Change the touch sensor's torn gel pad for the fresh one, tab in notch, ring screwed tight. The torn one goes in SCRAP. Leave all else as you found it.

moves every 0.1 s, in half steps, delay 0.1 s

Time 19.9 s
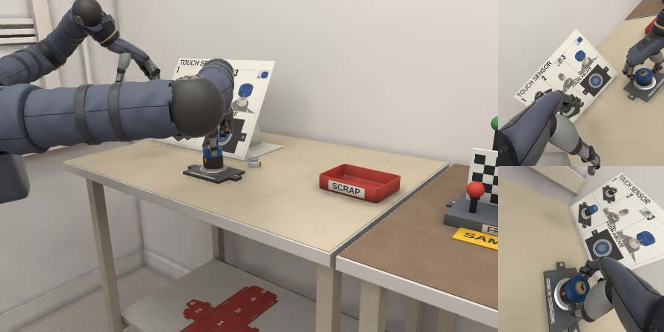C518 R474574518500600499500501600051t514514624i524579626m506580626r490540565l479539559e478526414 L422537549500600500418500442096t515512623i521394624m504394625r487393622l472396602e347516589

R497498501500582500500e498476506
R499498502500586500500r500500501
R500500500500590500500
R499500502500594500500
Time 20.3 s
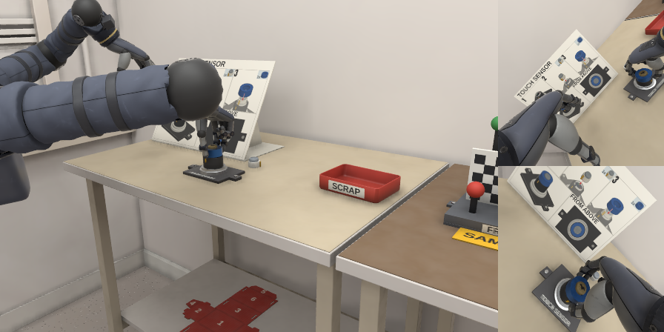C518 R474573518499600500567500574051t514514624i524579626m506579626r490540566l479539559e477521419 L422537549500600500418500442096t515512623i521394624m504394625r487393622l472396602e347516589

R499500502500596500500
R500500500498598499500e487480583
R500500500498598499500
R500500500498598499500
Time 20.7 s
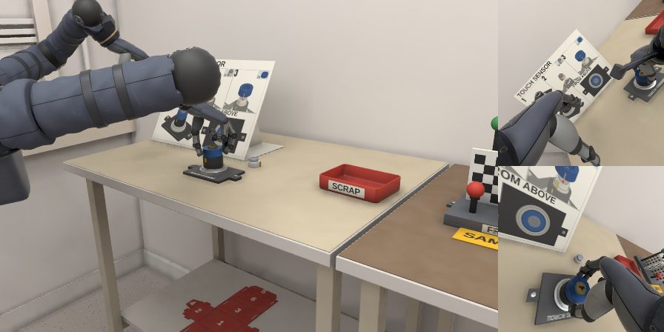C518 R474573518500600501598500520051t514514624i524579626m506580626r490540566l479539559e475518436 L422537549500600500418500442096t515512623i521394624m504394625r487393622l472396602e348516589

R497500501497590501500e472482582
R497502501497572501500e468460565
R498498499498550499500t501505500i500495500m500494500e474464546
R499498497498530499500e483478528
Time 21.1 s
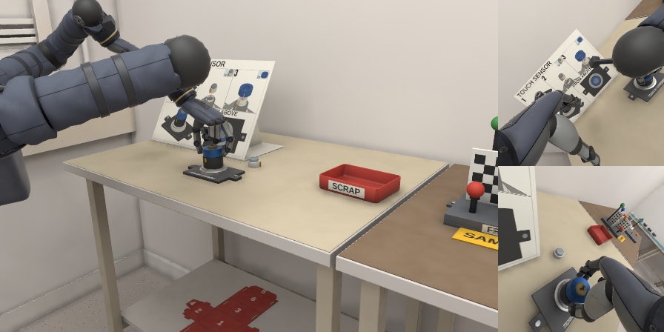C518 R474573518500600501594500466048t515515624i524578626m506578626r490540566l479539559e469513449 L422537549500600500418500442096t515512623i521394624m504394625r487393622l472396602e348516589

R501500498t500505500i500494500m500494500e489480513
R500500500499498502500t501505500i499498500m500497499e495486502
R500500500499482502500t501517497i499493498m500493497r500500498l500500498e500486489
R500500500500464500500t502527493i498488497m500488495r500500497
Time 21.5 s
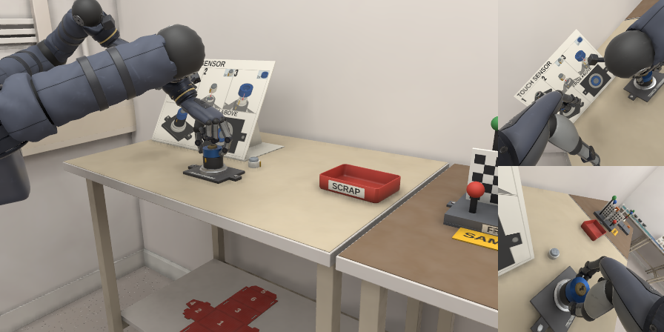C518 R474574518500600500595500470043t515517624i524575625m506575625r490540565l478539558e468509450 L422537549500600500418500442096t515512623i521394624m504394625r487393622l472396602e347516589

R500500500500442500500t502530492i499487497m500487495r500500497l501500497
R501500498500414500500t502530492i498485497m499485496r500500497
R501498498502398501500r500500497l501501498
R501498498502392501500r500500497l500500498
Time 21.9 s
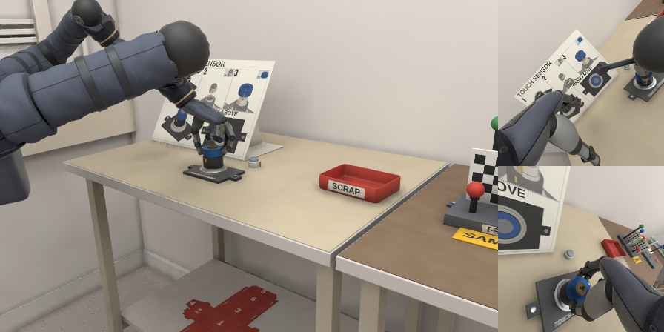C518 R474573518500600500597500525042t516518624i524574625m506575625r490540562l479540556e473509436 L422537549500600500418500442096t515512623i521394624m504394625r487393622l472396602e347516589

R501500498500394500500t501529492r500500497l500500498
R501500498500398500500e514522415
R501500498502402501500t500527493i499486497m501487496r500501497l500501498
R501500498502412501500l500501498
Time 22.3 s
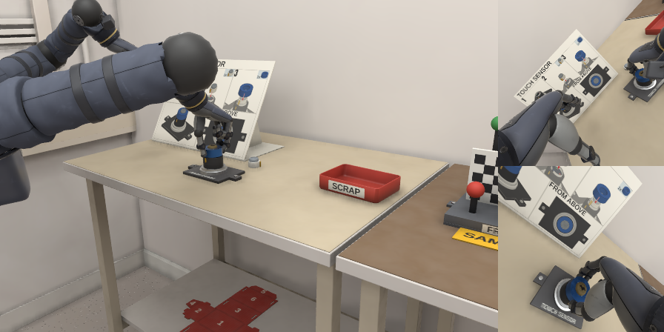C518 R474573518500600499552501585042t516518624i524575625m506575625r490540558l479540553e476514418 L422537549500600500418500442096t515512623i521394624m504394625r487393622l472396602e347516589

R501500498502420501500t500526494i499487498l500501498
R500500500502422501500t500525494r499501499
R500500500499422502500l500501499
R501500498499422502500m499487496r500502499e508554514
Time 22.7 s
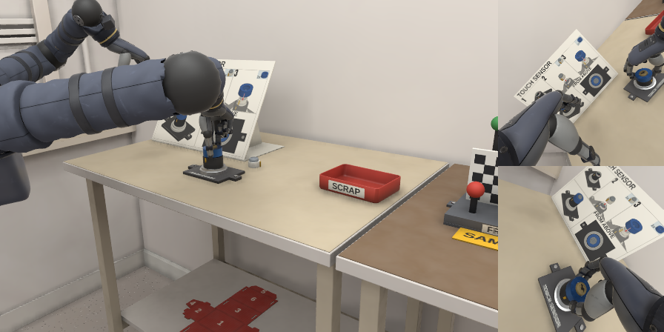C518 R474573518500600499488501599042t515518624i524575626m507575625r490541556l478542551e477522415 L422537549500600500418500442096t515512623i521394624m504394625r487393622l472396602e347516589

R501500498499418502500
R501500498500412500500t501524495i498488498
R500500500500404500500t501523495
R500500500499398502500
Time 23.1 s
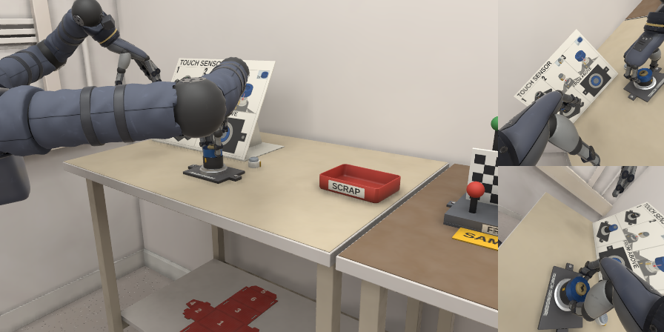C518 R474573518501600500435500576042t515518624i524575626m506575625r490543556l478542551e478531425 L422537549500600500418500442096t515512623i521394624m504394625r487393622l472396602e347516589

R500500500499402502500m500488497e486506597 Le500500500
R500500500499420502500
R500500500498444499500t500514498i499492499m500492498
R500500500498468499500t500502500i500499500m500498500
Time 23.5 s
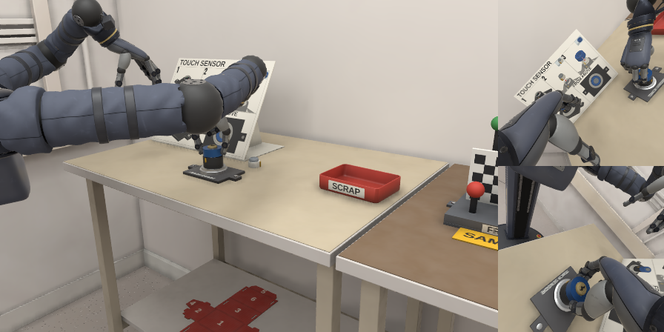C518 R474573518500600501403500526043t515518624i524575626m506575626r490543556l478542551e475532441 L422537549500600500418500442096t515512623i521394624m504394625r487393622l472396602e348516589

R500500500498484499500t500499500i500501500m500501500
Rt500498500i500502500m500503500
Rt499497500i500503500m500504500
Rt499497500i500503500
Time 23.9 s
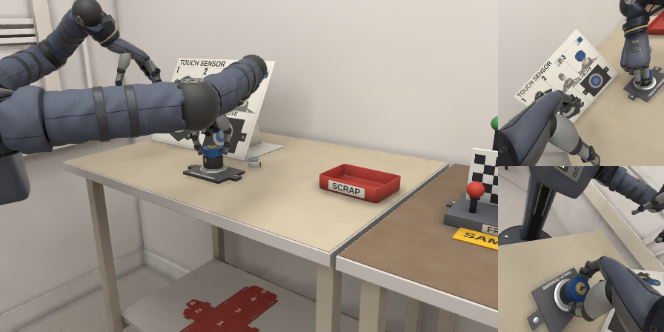C518 R474573518500600500402500519051t515514625i524579626m506579626r490543556l478542551e474532444 L422537549500600500418500442096t515512623i521394624m504394625r487393622l472396602e347516589

R498500499500498500500
Rr500497503l500500503
Rt500501500r500498506l500498505
R500500500500510500500l501497504
R500500500500530500500r500500503l501498504
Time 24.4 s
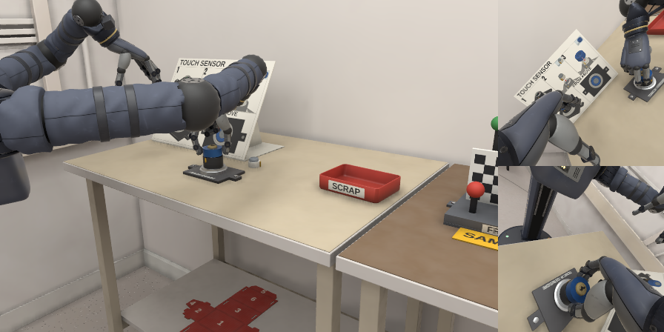C518 R473573518500600500402500521051t515514625i524580626m506580626r490540561l478540555e474533443 L422537549500600500418500442096t515512623i521394624m504394625r487393622l472396602e347516589

R501500498500552500500r500500502l501499504e515498446
R501500498500576500500r500500502l500500503
R501498498500590500500r500500502
R501498498502596501500r500500502e510480414
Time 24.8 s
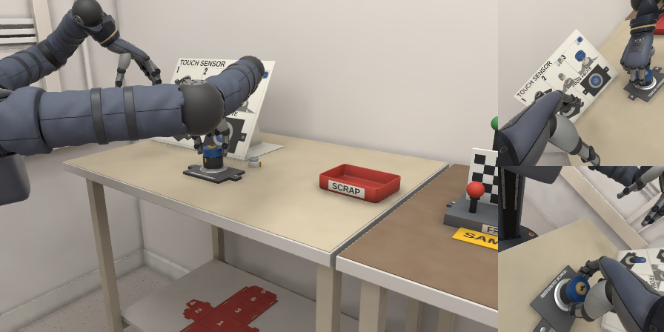C518 R474574518500600499420501561051t515514625i524580626m506580626r490540564l479539559e478532428 L422537549500600500418500442096t515512623i521394624m504394625r487393622l472396602e347516589

R500498500502596501500r500500502
R498498499502590501500e499460442
R498498499502584501500
R500498500500580500500e492446476
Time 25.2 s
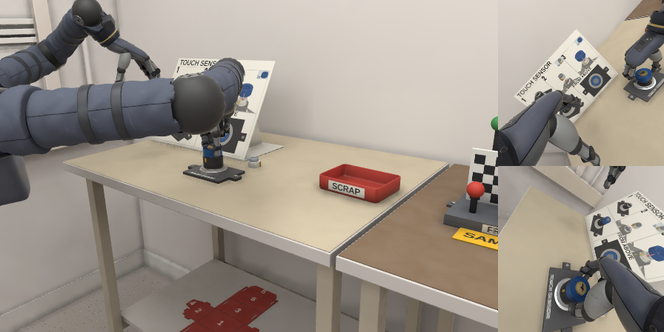C518 R474573518500600499478500597051t515514625i524580626m506580626r490540566l478539559e478524415 L422537549500600500418500442096t515512623i521394624m504394625r487393622l472396602e347516589

R497500501500578500500
R497498501500578500500e491450507
R500498500500578500500
R500498500500580500500
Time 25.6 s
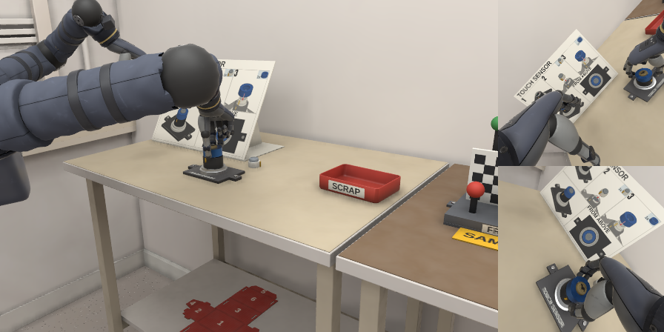C518 R474573518500600499535501594051t515514625i524580626m506580626r490540566l478539559e476514417 L422537549500600500418500442096t515512623i521394624m504394625r487393622l472396602e347516589

R499500502500586500500e492472555
R499500502500594500500
R501500503500598500500e482474583
R500500500498598499500
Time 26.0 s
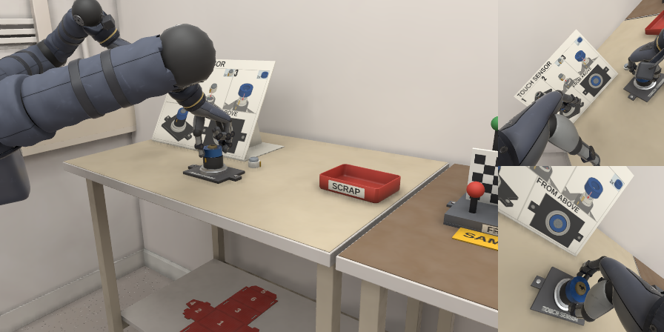C518 R474573518499600501590500544051t515514625i524580626m506580626r490540566l478539559e474508430 L422537549500600500418500442096t515512623i521394624m504394625r487393622l472396602e348516589

R500500500498596499500
R498500499498594499500e475498587
R498502499497580501500
R497502501497560501500t500504500i500495500m501495500
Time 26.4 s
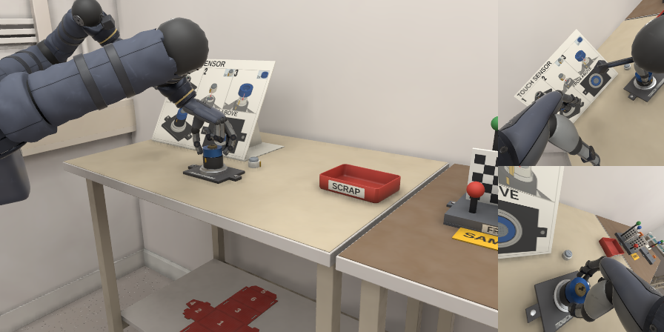C518 R474573518501600501599500484051t515514625i524580626m506580626r490540566l478539559e469507447 L422537549500600500418500442096t515512623i521394624m504394625r487393622l472396602e347516589

R498502499497538501500t500501500m501494500
R498500499499520502500i500494499m500494499
R498500499500504500500t500502499i500498499m500498499
R498500499500488500500t501513498i499494499m499494498r500500499l500500499
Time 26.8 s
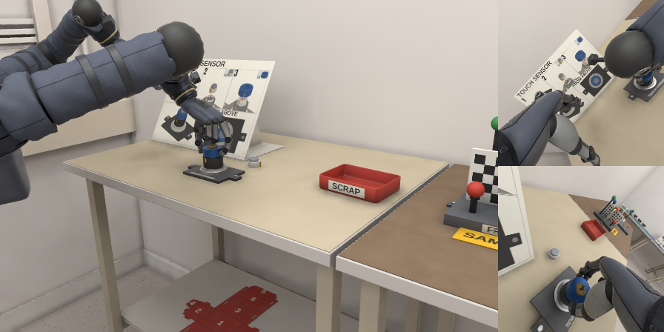C518 R474573518500600500592500461046t515515624i524575625m506576626r490540566l478539559e467509451 L422537549500600500418500442096t515512623i521394624m504394625r487393622l472396602e347516589

R498498499500470500500t502523495i499489498m499489496r500500497l501500497
R500498500500452500500t502529493i498485497m499485495e510488463
R500498500500426500500r500500497l501501497
R501498498500402500500t501528493i498485497m500485496r500500497
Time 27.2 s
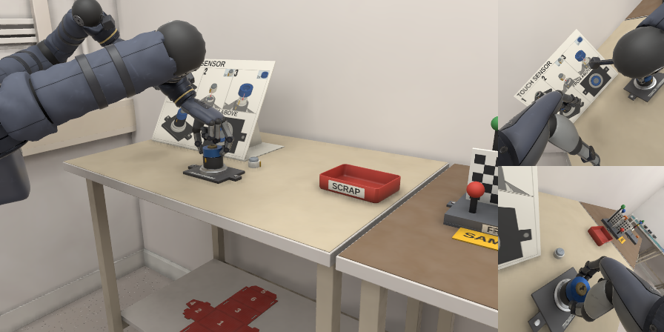C518 R474574518500600500599500488042t516518624i524574625m505575625r490540563l479539557e470507443 L422537549500600500418500442096t515512623i521394624m504394625r487393622l472396602e347516589

R499498497500392500500i499485497l500500498e525502402
R499498497500392500500r500500497l500500498
R499498497500394500500
R499498497501398503500t500527494r499501497l500501498e511520423
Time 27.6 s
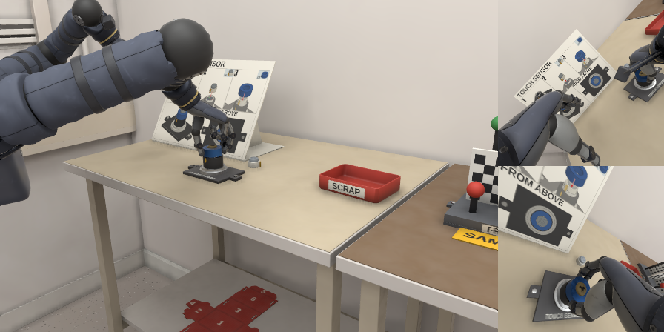C518 R474573518500600499578500563042t516518624i524574625m506575625r491540559l479540554e475510423 L422537549500600500418500442096t515512623i521394624m504394625r487393622l472396602e347516589

R501498498501408503500
R501498498502418501500t499526494i498486497m500486496l500501498e505520465
R501498498502424501500t499524494m500487496r500501499
R501498498502426501500t499523494i499487497l500501499e510548491
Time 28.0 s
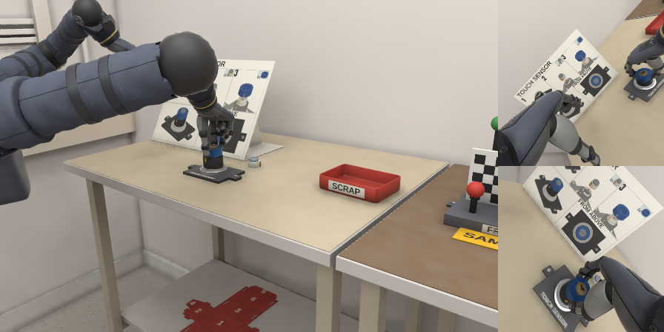C518 R474573518500600499522500598042t515518624i524574625m506575626r490541557l478541552e476515415 L422537549500600500418500442096t515512623i521394624m504394625r487393622l472396602e347516589

R501498498502426501500t500523495r500501499e513576505
R501498498499422502500r500501499e511588521
R503498499499412502500e507586548
R503498499499402502500
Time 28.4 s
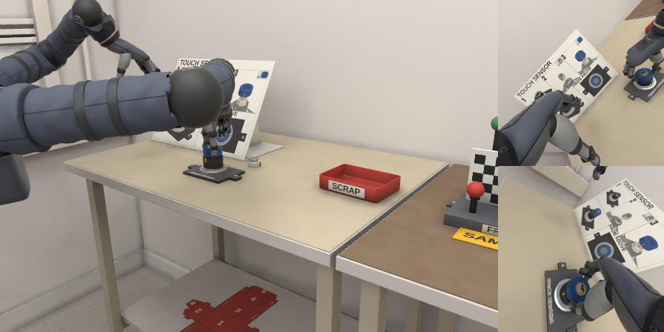C518 R474573518501600500464501593042t515518624i525574625m506575626r490542556l478542551e478532420 L422537549500600500418500442096t515512623i521394624m504394625r487393622l472396602e347516589

R501500498499396502500
R501498498499396502500
R501498498499414502500e484490586 Le500500500
R501498498499436502500t499518496i498490498m500490497
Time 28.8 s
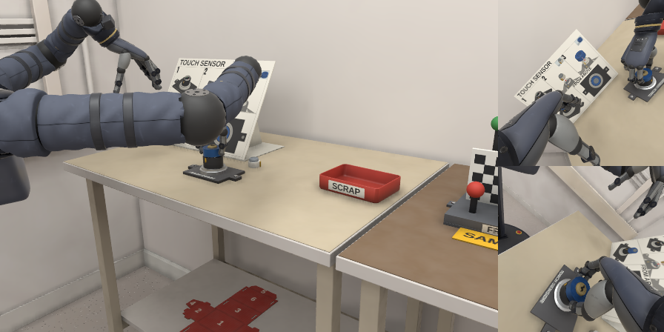C518 R473573518500600501410500544042t515518624i525574625m506575625r490542556l478542551e476535438 L422537549500600500418500442096t515512623i521394624m504394625r487393622l472396602e347516589

R501498498499460502500t500506499i499497499m500496499
R500498500497480501500t500499500i500501500m500501500
R500498500498492499500t500498500i501502500m500502500
Rt500497500i500503500m500503500
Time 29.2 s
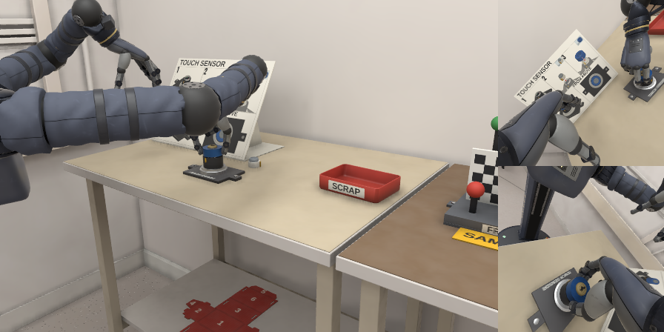C518 R474573518500600500402500519045t515516624i524576625m506577626r490542556l478542551e474534444 L422537549500600500418500442096t515512623i521394624m504394625r487393622l472396602e348516589

Rt500497500i500503500m500503500
Rt500497500i500502500r500500501
R500500500500502500500t500499500i500501500r500498503l500500503
R500500500500522500500m500499500r500498506l500499504e509496478
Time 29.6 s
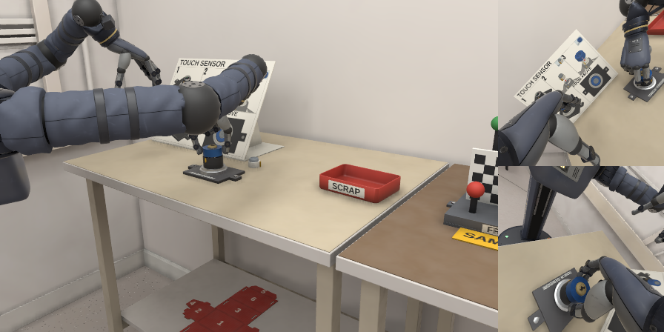C518 R474573518500600500402500520052t515513624i525579625m506580626r490542557l478542552e474534444 L422537549500600500418500442096t515512623i521394624m504394625r487393622l472396602e347516589

R500500500500546500500t500501500i499500500m500499500r500499504l501498506
R501500498500570500500r500500503l500499503
R499500497500588500500r500500502l500500502e517498412
R499500497502594501500r500500502l500500502
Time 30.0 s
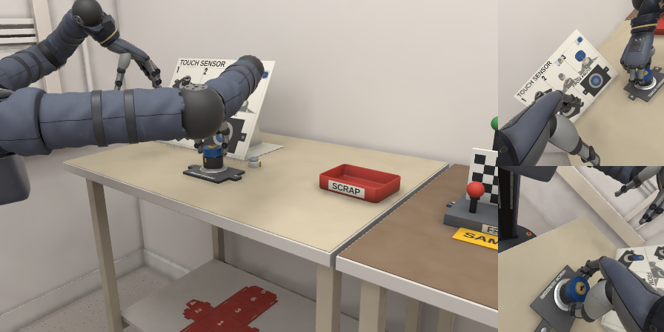C518 R474573518501600499423501564050t515514624i524579625m506579626r490540562l478540557e477534430 L422537549500600500418500442096t515512623i521394624m504394625r487393622l472396602e347516589

R500498500502596501500r500500502e506476419
R500498500502592501500r500500502
R498498499502586501500r500500502
R498500499500582500500r500500502l501499501
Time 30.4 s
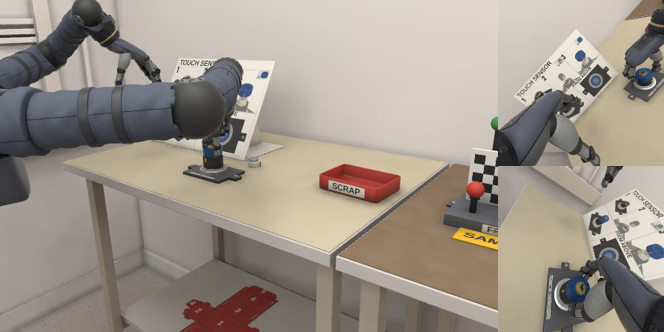C518 R474573518500600500481500598050t515514624i524579625m506579626r490540565l478540559e478528416 L422537549500600500418500442096t515512623i521394624m504394625r487393622l472396602e347516589

R500500500500582500500
R499500502500582500500
R497500501500584500500e499482519
R500498500500588500500
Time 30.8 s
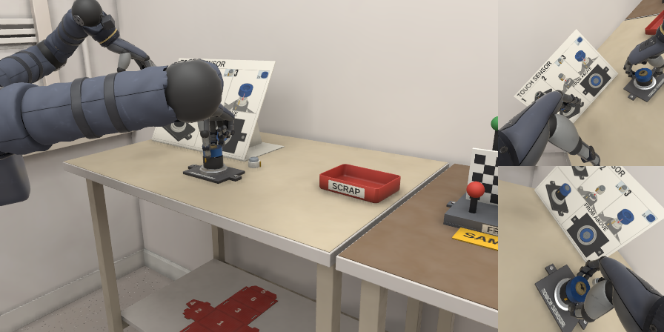C518 R474573518500600499541501591050t515514624i524579625m506579626r490540566l479539560e477522416 L422537549500600500418500442096t515512623i521394624m504394625r487393622l472396602e348516589

R500500500500592500500
R499500502500596500500
R499500502500598500500e487478583
R502500501498598499500
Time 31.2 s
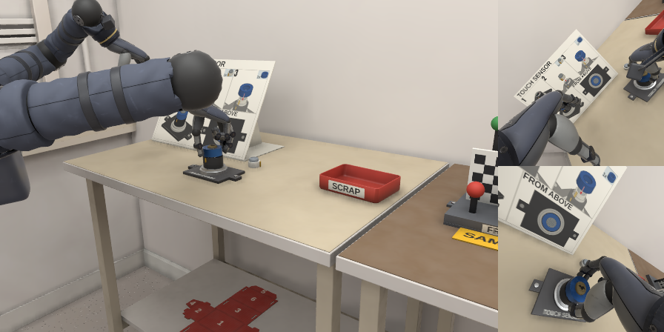C518 R474573518499600501591500542050t515514624i524579625m506579626r490540566l479539560e476518430 L422537549500600500418500442096t515512623i521394624m504394625r487393622l472396602e347516589

R500500500498598499500
R497500501497594501500e475488587
R498500499497578501500e470468572
R498500499497558501500t500505500i500495500m500494500e471462553
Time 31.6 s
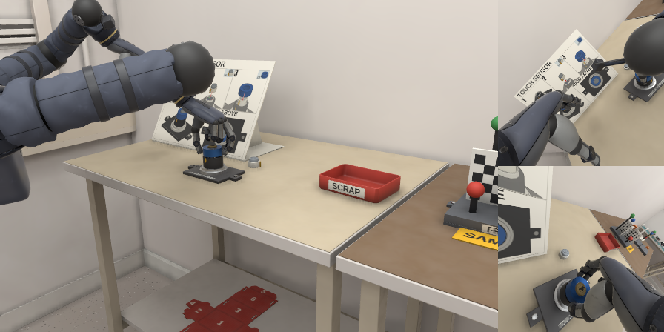C518 R474573518500600501597500477050t515514624i524579625m506579626r490540566l479539560e471514447 L422537549500600500418500442096t515512623i521394624m504394625r487393622l472396602e347516589

R498500499497536501500e479472532
R500498500498518499500t500505500i500495500m500494500
R500500500498502499500t501506500i500498500m500496499e492484503
R498500499500486500500t502517497i499493499m500492497r500500497l500500498e497480492
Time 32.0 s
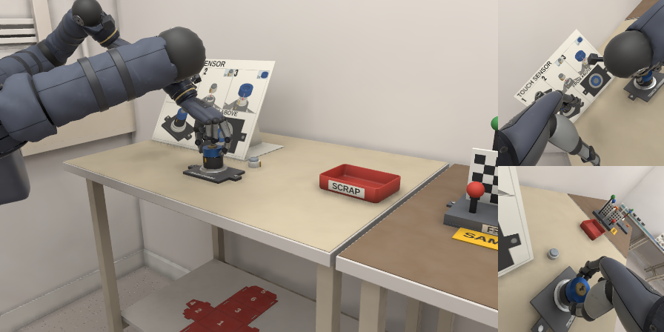C518 R474573518500600500592500461044t514516625i524576625m506575626r490540566l479539560e468510451 L422537549500600500418500442096t515512623i521394624m504394625r487393622l472396602e347516589

R498498499500468500500t503528493i499488497m500488495
R500498500500448500500t503529492i499487497m500486495r500500497l501500497
R500498500500422500500t502529492i498484497m500484495r500500497
R502498501500402500500r500500497l501500498
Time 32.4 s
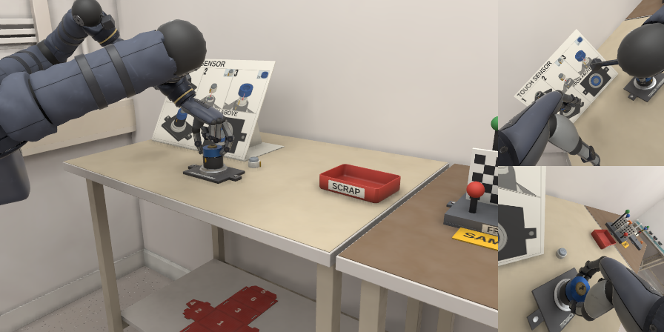C518 R474573518500600500600500499042t515518624i524575625m506575625r490540562l479539556e471508442 L422537549500600500418500442096t515512623i521394624m504394625r487393622l472396602e347516589

R500498500502394501500r500500497l500500498
R500498500502394501500i499485497m500485496r500500497l500500498
R500498500500396500500e515520411
R498498499500400500500t502527493i499487497m499487496r500501497l500501498
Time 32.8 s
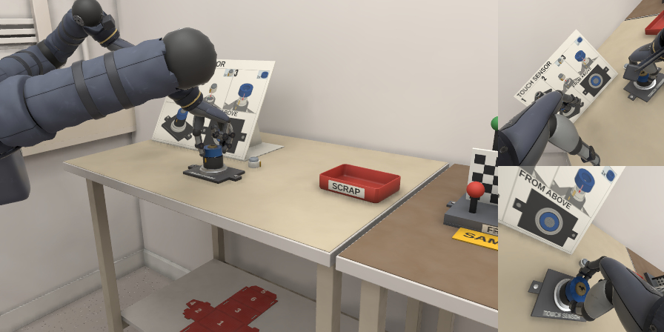C518 R474573518500600499570500571042t515518624i524575625m507574626r491540559l479539554e475512423 L422537549500600500418500442096t515512623i521394624m504394625r487393622l472396602e347516589

R498498499502410501500t502526494m499487496l500501498
R498498499502418501500t502524494i498487498
R500500500499422502500r499501499l500501499
R500498500499422502500i498487498l500501499
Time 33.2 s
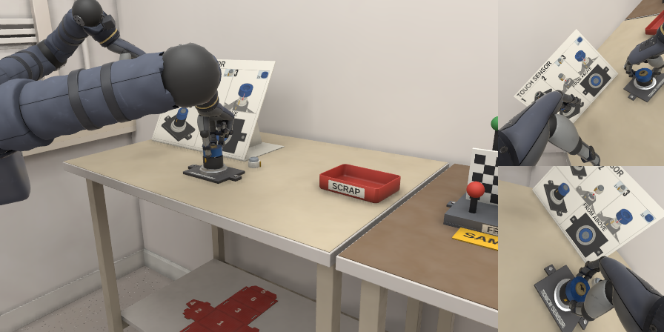C518 R474573518500600499507501600042t516518624i524576626m506574626r490541557l479541552e477518415 L422537549500600500418500442096t515512623i521394624m504394625r487393622l472396602e347516589

R500498500502422501500m500488496r499501499e509564510
R500498500500420500500r500502499l500501499e508574524
R501500498500412500500
R499500497500402500500
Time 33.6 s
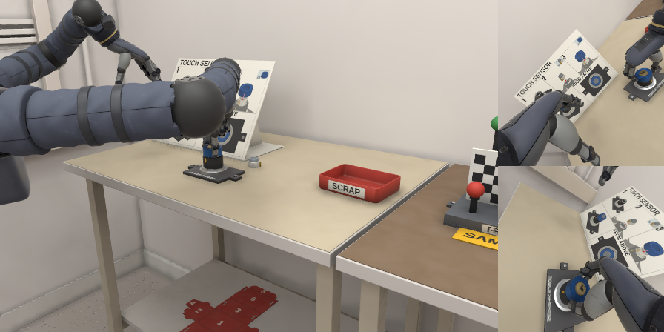C518 R474573518500600500454500589042t516518624i523576626m505575626r490543556l478542551e478531420 L422537549500600500418500442096t515512623i521394624m504394625r487393622l472396602e347516589

R499500497500396500500
R500500500500398500500e487502598
R500498500500416500500
R499498497501440498500t500517497i499490499m501491498
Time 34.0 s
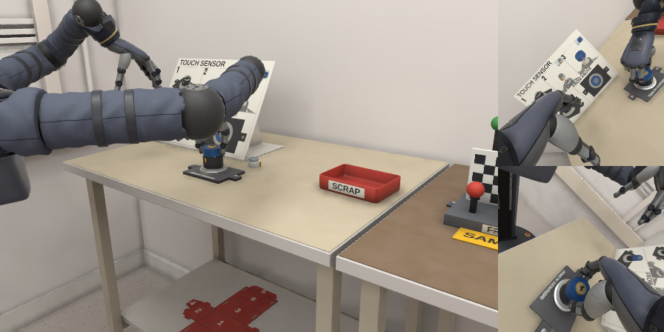C518 R474573518499600500405499532042t516518624i523576626m505575626r490543556l478542551e476534439 L422537549500600500418500442096t515512623i521394624m504394625r487393622l472396602e348516589

R499498497499464497500t500505499i500497499m500497499
R499498497498480499500t500499500i500501500m500501500
R501500498t500498500i500502500m500502500
Rt500497500i500503500m500503500
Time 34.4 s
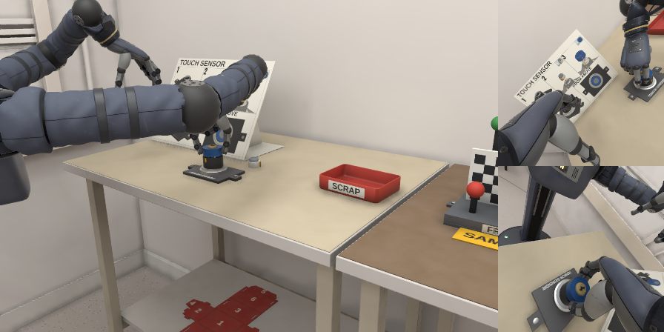C518 R474573518499600500402499519046t515516624i523578626m505577626r490543556l478542551e474534444 L422537549500600500418500442096t515512623i521394624m504394625r487393622l472396602e348516589

Rt500497500i500504500m500503500
Ri500502500m500503500
R500500500501506498500m500501500r500499502l500499501
R500500500501524498500i500499500r500496503l501497503
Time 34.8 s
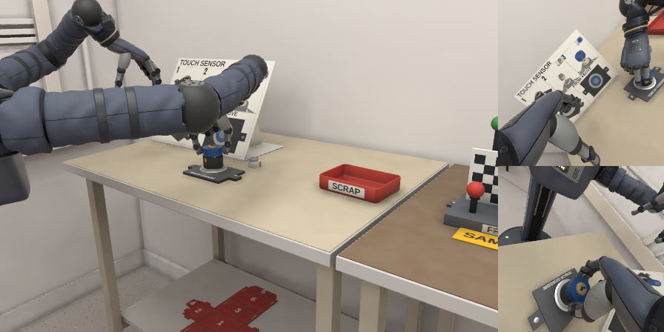C518 R474573518500600500402500520052t515513624i523581626m505580626r490543556l478542551e474534444 L422537549500600500418500442096t515512623i521394624m504394625r487393622l472396602e348516589

R500500500500548500500t500501500m501500500r500499505l500499504
R501498498500572500500r500499504l500499503e519496428
R501498498500588500500r500501505l501499505
R499500497502596501500
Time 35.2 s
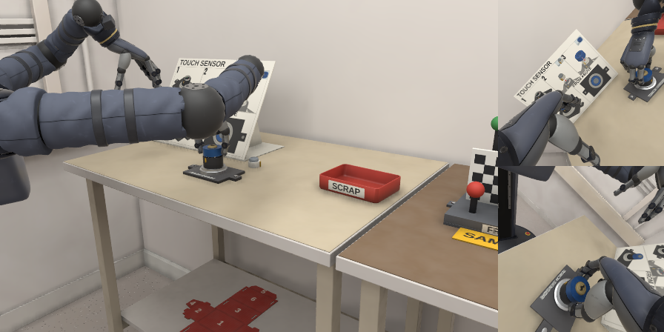C518 R474573518501600499424501565051t515514624i523580626m506580626r490541562l478539556e478533430 L422537549500600500418500442096t515512623i521394624m504394625r487393622l472396602e347516589

R498500499502596501500r500500502l501500503
R497498501502590501500r500500502e501470436
R499498502502586501500l500500501
R500498500500582500500r500499501
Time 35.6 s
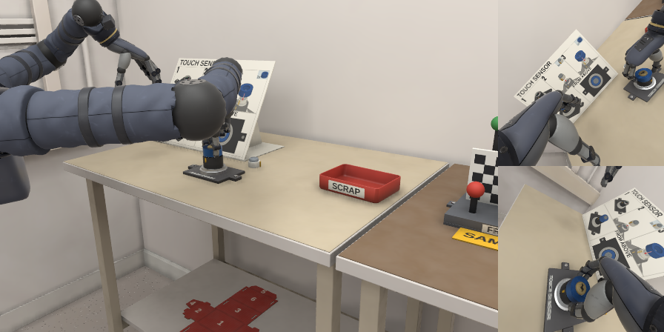C518 R474573518500600500482500598051t515514624i523580626m506580626r490541565l479539559e478528416 L422537549500600500418500442096t515512623i521394624m504394625r487393622l472396602e347515589

R498500499500580500500r500499501
R498500499500582500500
R499500502500586500500
R499498502500590500500
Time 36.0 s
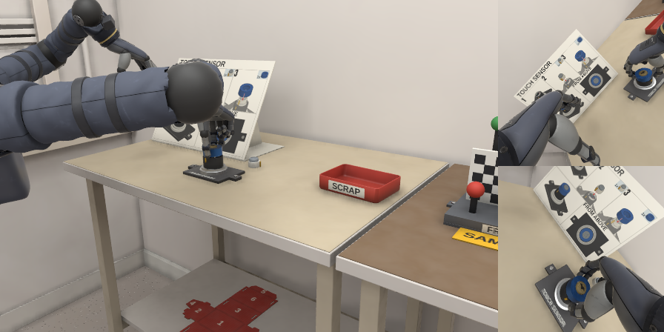C518 R474573518500600499543501590051t515514624i523580626m506580626r490540566l479539559e478522416 L422537549500600500418500442096t515512623i521394624m504394625r487393622l472396602e347516589

R499498502500594500500
R500500500500596500500
R500500500498596499500e487482583
R502500501498598499500
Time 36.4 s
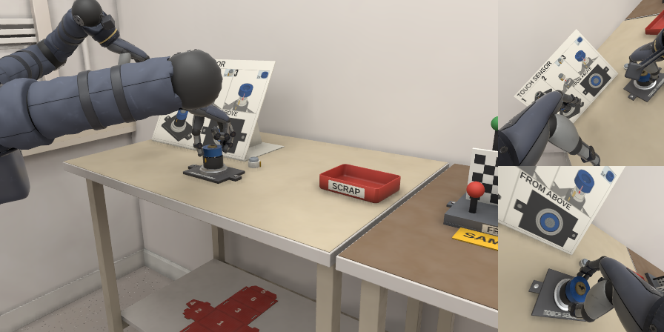C518 R474573518499600501591500541051t515514624i523580626m506580626r490540566l479539559e476518430 L422537549500600500418500442096t515512623i521394624m504394625r487393622l472396602e347516589

R499500502498598499500
R497500501497592501500e473484586
R498500499497576501500e469464569
R498498499498556499500t500505500i500495500m500494500e470458549
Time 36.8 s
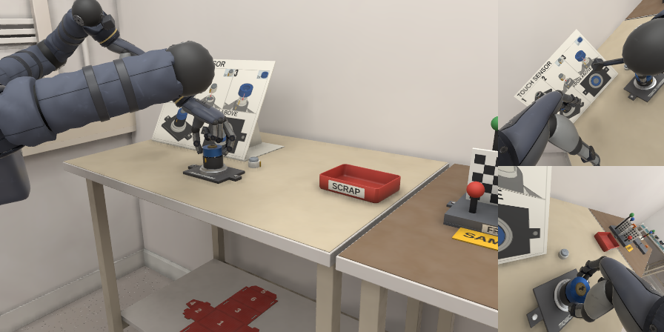C518 R474573518500600501597500476051t515514624i523580626m506580626r490540566l479539559e471514447 L422537549500600500418500442096t515512623i521394624m504394625r487393622l472396602e347516589

R498500499498534499500
R500500500498516499500t500501500i500494500m500494500e488484515
R501500498499500502500t501502500i500498500m500498499e492480503
R500500500499486502500t502514498i499494499m500493498r500500498l500500499e499484491
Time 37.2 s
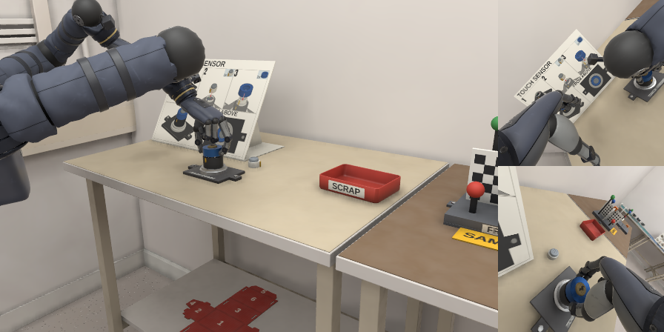C518 R474573518500600500592500461045t514515625i524575626m506575626r490540566l479539559e468509451 L422537549500600500418500442096t515512623i521394624m504394625r487393622l472396602e347516589

R498500499500466500500t503526494i499489497m500489496r500500497l501500497
R500500500500446500500t502530492i499486496m499486495r500500497
R500500500500420500500i499486497r500500497l501501497
R500498500500400500500t502529492i499485497m500485495r500500497
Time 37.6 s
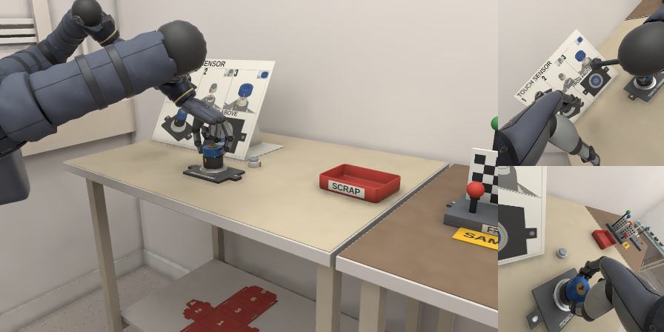C518 R474573518500600499599500511042t515518624i524575625m506574625r490540562l479540556e471508442 L422537549500600500418500442096t515512623i521394624m504394625r487393622l472396602e347516589

R500498500502392501500r500500497l500500498
R500500500502394501500m500486496r500500497l500500498e522518401
R500500500500398500500
R498498499500402500500t501528493r500501498l500501498
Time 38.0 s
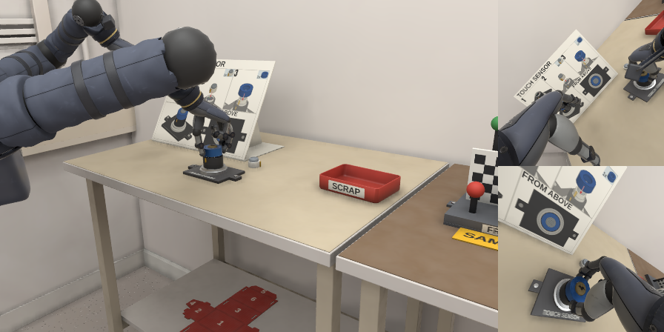C518 R474573518500600499569501572042t515518624i524575625m506574625r491540559l479540553e475512422 L422537549500600500418500442096t515512623i521394624m504394625r487393622l472396602e347516589

R500500500502410501500t501526493
R500500500502418501500t501526494i498486497m500487496r499501498l500501498
R498498499502422501500t501525494
R500500500500422500500r500501499l500501499
